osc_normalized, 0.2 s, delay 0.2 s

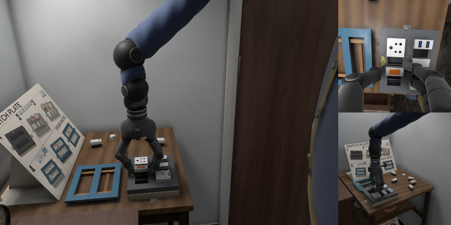R 636 -275 65, 1 0 -100, -85 -52 0, 40, tips 0 -32 176, 15 30 178, -15 31 178. Base. Camera 194 372 567, 42 -82 -38, -89 -45 -3

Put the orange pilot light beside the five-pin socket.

[0.000, 0.000, 0.000, 0.000, 0.000, 0.000, 0.40, 0.000, -0.023, 0.001, 0.000, 0.022, 0.001, 0.000, 0.024, 0.000, 0.000, 0.000, 0.000]
